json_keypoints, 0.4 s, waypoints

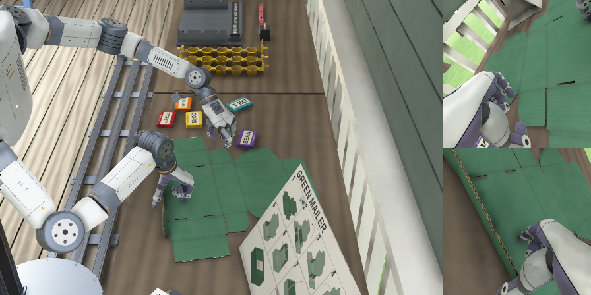R 497 -71 32, -25 -17 -95, 77 56 -30, 60, tips 15 -7 124, 15 94 126, 6 44 75, -10 40 66, -22 39 60. L 648 180 37, 8 -9 -99, -55 83 -12, 28, tips 16 -17 107, 16 -77 108, 6 -43 74, -10 -41 66, -21 -39 59. Base. Camera 594 -1327 1135, 3 80 -59, 100 -5 -1
{"right": {"points": [526.7, -50.7, 146.2, 465.5, -93.7, 44.2, 527.6, -49.2, 19.7], "thumb": [14.6, -6.6, 124.3], "index": [14.6, 93.7, 126.4], "middle": [6.0, 43.6, 74.7], "ring": [-9.9, 40.1, 66.5], "little": [-21.5, 39.1, 60.0]}, "left": {"points": [638.7, 191.2, 155.9, 634.8, 200.1, 33.9, 661.2, 160.6, 39.6], "thumb": [15.6, -17.3, 106.6], "index": [16.2, -76.8, 107.5], "middle": [6.0, -43.5, 74.0], "ring": [-9.5, -40.6, 65.8], "little": [-21.5, -39.2, 59.3]}, "base": [0.0, 0.0, 0.000]}

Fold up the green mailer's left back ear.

{"right": {"points": [528.3, -51.9, 130.7, 462.9, -97.7, 32.2, 525.6, -53.1, 3.9], "thumb": [14.8, -5.5, 124.4], "index": [15.0, 105.9, 123.5], "middle": [6.0, 43.5, 74.5], "ring": [-10.0, 40.4, 65.8], "little": [-21.0, 39.5, 59.3]}, "left": {"points": [646.0, 198.6, 138.3, 640.7, 206.3, 16.3, 668.1, 167.6, 22.1], "thumb": [16.5, -17.3, 107.1], "index": [16.1, -75.2, 106.9], "middle": [6.0, -43.5, 74.1], "ring": [-9.6, -40.6, 64.2], "little": [-21.3, -39.3, 59.3]}}
